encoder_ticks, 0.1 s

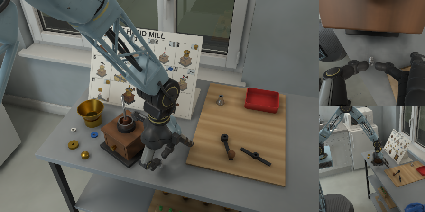R joints 4 38 -11 113 14 30 -4, 648 -132 34, 0 0 -100, 94 -35 0, 15, tips 0 -21 158, 30 110 168, 0 17 160, -30 111 168. Torso joints 521. Base. Camera 107 -351 769, 70 28 -66, 35 -94 -3
2094,2479,1925,3336,2202,2389,2004,15,0,-21,158,30,110,168,0,17,160,-30,111,168,521,0,0,2048

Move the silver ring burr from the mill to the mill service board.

2089,2458,1919,3337,2195,2408,2009,31,0,-30,158,30,120,161,0,27,160,-30,122,159,521,0,0,2048
